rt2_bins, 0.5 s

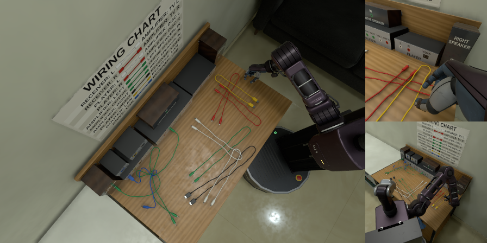R 198 -485 98, 41 29 -87, 58 -82 0, 13, tips 13 21 104, 13 57 106, 6 36 62, -9 34 55, -18 32 50. Base. Camera 721 -138 1240, -9 -23 -97, -93 38 0

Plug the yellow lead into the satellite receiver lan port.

0 135 141 125 128 128 199 217 128 128 128 128 128 128 128 128 128 128 128 128 128 128 128 128 128 128
